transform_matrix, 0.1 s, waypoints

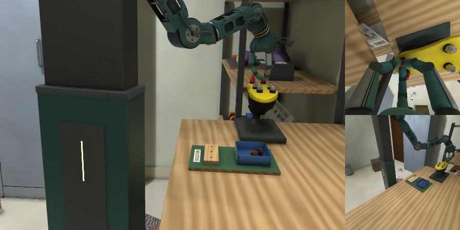R 486 -367 1014, 8 -7 -99, -82 56 -10, 7, tips 0 -13 152, 10 6 151, -11 6 151. Base. Camera -880 -432 1207, 93 28 -25, 29 -96 1
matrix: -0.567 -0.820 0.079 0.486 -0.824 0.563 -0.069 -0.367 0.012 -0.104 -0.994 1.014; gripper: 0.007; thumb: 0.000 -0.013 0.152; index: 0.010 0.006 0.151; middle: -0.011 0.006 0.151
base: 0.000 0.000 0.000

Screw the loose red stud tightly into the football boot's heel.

matrix: -0.565 -0.822 0.075 0.487 -0.825 0.561 -0.072 -0.368 0.017 -0.103 -0.995 1.012; gripper: 0.000; thumb: 0.000 -0.011 0.151; index: 0.009 0.004 0.150; middle: -0.009 0.005 0.150
